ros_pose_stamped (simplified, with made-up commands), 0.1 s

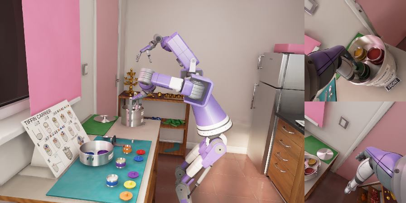R 463 -370 480, 0 0 -100, 100 0 0, 96, tips 15 -12 123, 21 106 124, 4 106 125, -13 107 122. L 478 -84 122, 5 19 -98, -99 17 -2, 12, tips 15 -28 124, 16 -67 125, 6 -43 71, -10 -40 64. Base. Camera 197 1581 623, 9 -97 -24, -99 -10 6
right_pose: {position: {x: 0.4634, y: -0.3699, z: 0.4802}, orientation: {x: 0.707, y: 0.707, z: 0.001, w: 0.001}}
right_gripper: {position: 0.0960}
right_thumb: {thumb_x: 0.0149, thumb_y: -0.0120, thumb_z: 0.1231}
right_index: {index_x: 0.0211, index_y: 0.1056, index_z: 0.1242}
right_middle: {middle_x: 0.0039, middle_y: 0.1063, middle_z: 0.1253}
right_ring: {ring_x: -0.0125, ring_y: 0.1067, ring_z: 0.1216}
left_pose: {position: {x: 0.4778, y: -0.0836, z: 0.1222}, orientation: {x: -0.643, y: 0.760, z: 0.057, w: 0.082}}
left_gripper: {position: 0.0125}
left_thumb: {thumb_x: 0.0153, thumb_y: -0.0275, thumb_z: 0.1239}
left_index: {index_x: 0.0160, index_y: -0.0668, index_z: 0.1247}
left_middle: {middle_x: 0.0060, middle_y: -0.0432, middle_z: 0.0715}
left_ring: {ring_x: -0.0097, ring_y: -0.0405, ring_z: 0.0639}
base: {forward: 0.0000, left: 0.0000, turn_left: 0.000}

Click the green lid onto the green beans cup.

right_pose: {position: {x: 0.4637, y: -0.3700, z: 0.4800}, orientation: {x: 0.707, y: 0.707, z: 0.001, w: 0.001}}
left_pose: {position: {x: 0.4786, y: -0.0834, z: 0.1460}, orientation: {x: -0.643, y: 0.760, z: 0.056, w: 0.082}}
left_gripper: {position: 0.0019}
left_thumb: {thumb_x: 0.0161, thumb_y: -0.0351, thumb_z: 0.1224}
left_index: {index_x: 0.0163, index_y: -0.0626, index_z: 0.1239}
left_middle: {middle_x: 0.0060, middle_y: -0.0432, middle_z: 0.0686}
left_ring: {ring_x: -0.0097, ring_y: -0.0405, ring_z: 0.0610}
base: {forward: 0.0000, left: 0.0002, turn_left: 0.000}
